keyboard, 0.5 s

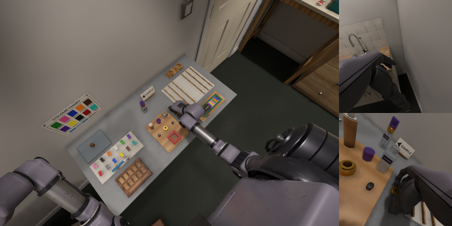R 44 888 341, 0 100 1, -70 -1 72, 15, tips 16 25 108, 23 67 110, 5 44 74, -11 40 66, -27 38 60. L -526 552 -87, -38 91 18, 61 10 79, 96, tips 15 12 123, 26 -105 124, 5 -106 125, -16 -106 122, -40 -102 103. Base. Camera 887, 0 93 36, 100 0 0

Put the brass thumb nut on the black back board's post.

R> x5 thumb 0 0 -1 index -1 -5 -1
